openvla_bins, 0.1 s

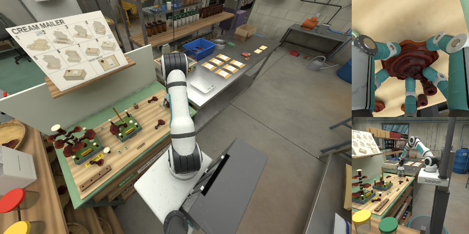R -49 -116 1067, -1 58 82, 72 57 -39, 47, tips 0 -36 145, 44 -12 147, 16 24 144, -17 24 144, -43 -12 146. Base. Camera 856, 0 -58 -81

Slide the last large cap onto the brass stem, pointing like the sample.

124 125 119 128 113 108 52 128 128 128 128 128 128 128 128 128 128 128 128 128 128 128 128 128 128
